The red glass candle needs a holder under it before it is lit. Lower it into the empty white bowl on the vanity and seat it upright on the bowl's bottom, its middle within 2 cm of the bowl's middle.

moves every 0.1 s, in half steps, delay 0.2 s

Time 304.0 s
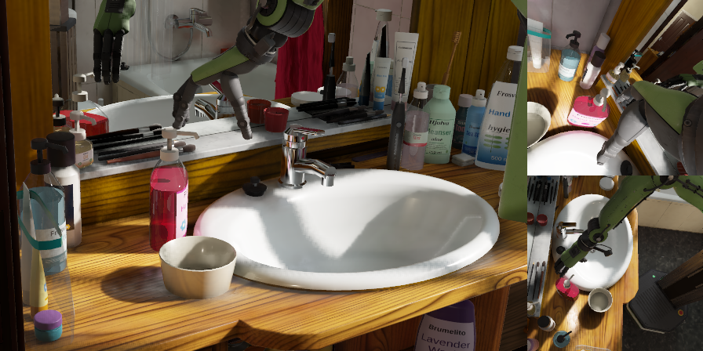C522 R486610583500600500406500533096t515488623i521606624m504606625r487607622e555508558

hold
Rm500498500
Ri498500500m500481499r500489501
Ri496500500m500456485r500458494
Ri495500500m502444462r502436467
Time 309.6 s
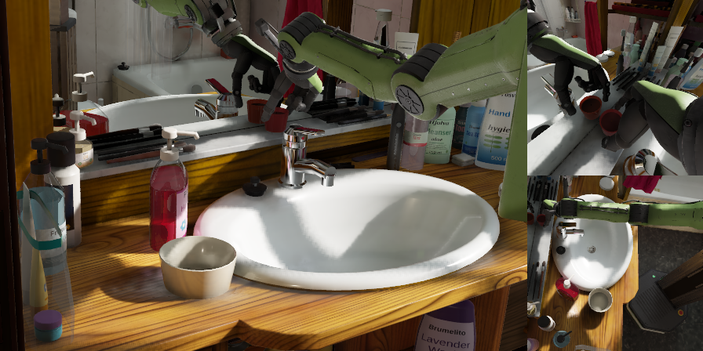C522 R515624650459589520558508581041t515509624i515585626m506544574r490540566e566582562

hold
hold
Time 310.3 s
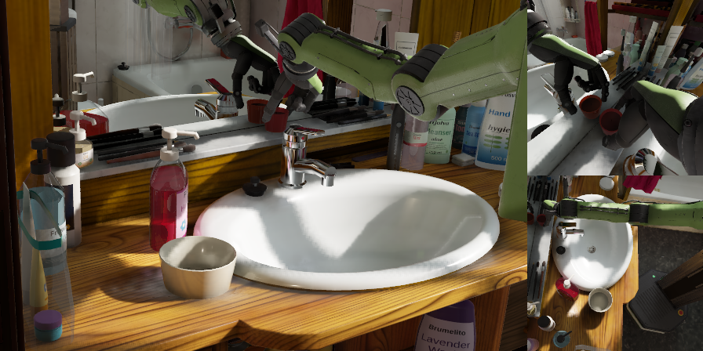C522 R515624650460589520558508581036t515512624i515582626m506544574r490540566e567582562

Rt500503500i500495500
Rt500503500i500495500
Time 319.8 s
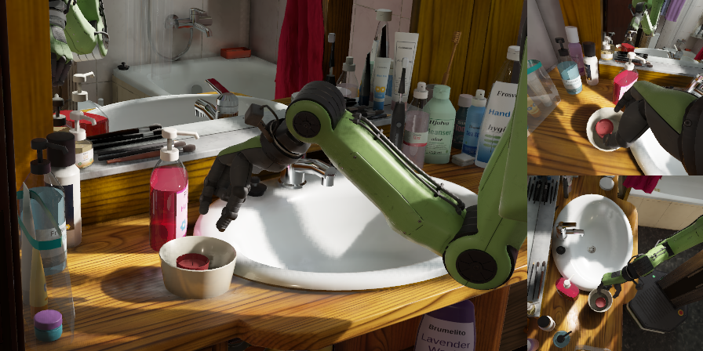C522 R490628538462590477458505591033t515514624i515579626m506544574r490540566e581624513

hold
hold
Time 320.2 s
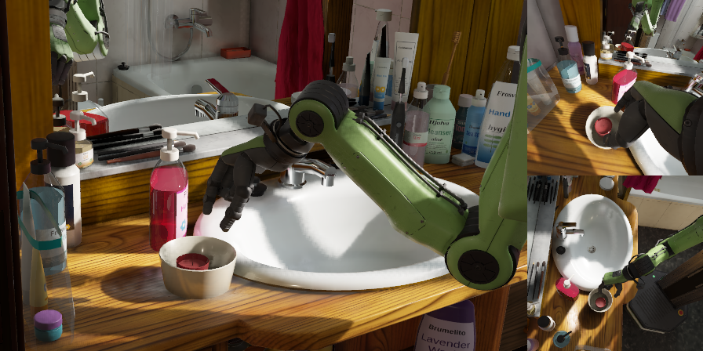C522 R491628537463590477458506591033t515514624i515579626m506544574r490540566e581624513

hold
hold
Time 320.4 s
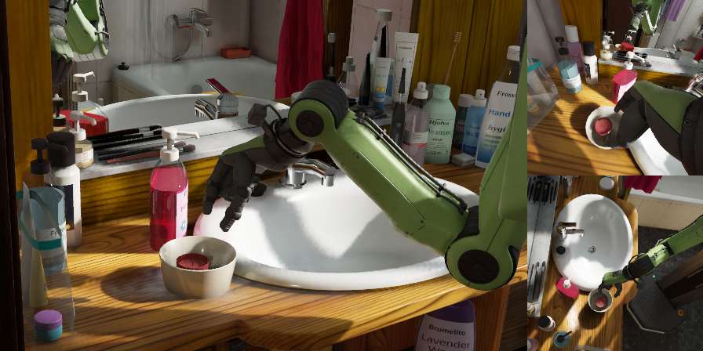C522 R491628537463590477458506591033t515514624i515579626m506544574r490540566e581624513

hold
hold
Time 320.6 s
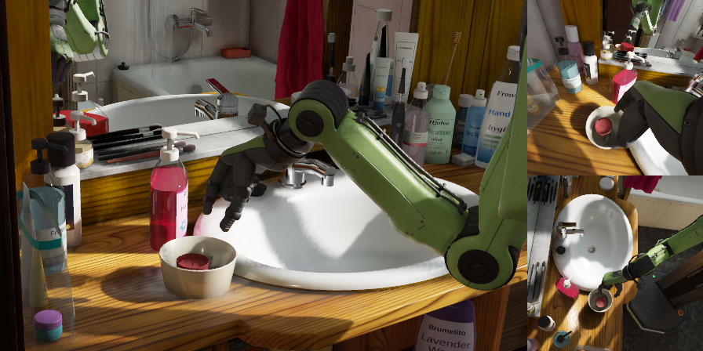C522 R491628537463590477458506591033t515514624i515579626m506544574r490540566e581624513

hold
hold
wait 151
done
